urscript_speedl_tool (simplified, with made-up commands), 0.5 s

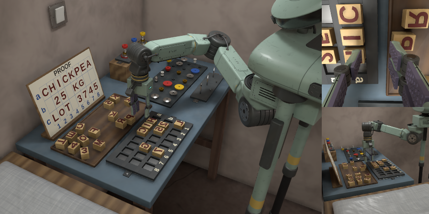R -63 777 1066, 1 100 0, -88 1 48, 40. Base. Camera 852, 1 58 82, 100 -2 0

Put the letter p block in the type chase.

speedl(in_tool([0.017, 0.079, 0.018, 0.00, 0.00, 0.02]), a=5)
rq_move(169)
set_base([0.000, 0.000, 0.000])
